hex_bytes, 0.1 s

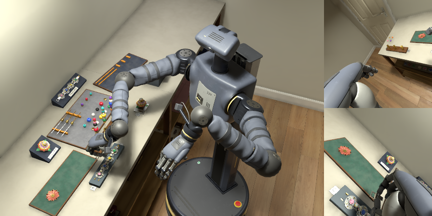R -276 1301 1043, -3 100 1, -98 -3 22, 3, tips 18 34 106, 18 59 108, 6 45 65, -10 42 57, -22 41 52. L 43 1046 801, 0 100 0, 83 0 57, 96, tips 15 12 123, 21 -106 124, 4 -106 125, -13 -107 122, -28 -104 102. Base. Camera 1420, 1 69 72, 100 -1 0

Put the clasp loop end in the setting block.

8557E88F58037F488CFFF800800800800800800800800800800800800800800800800800800800800800000800800800800800800800800800800800800800800800800800800
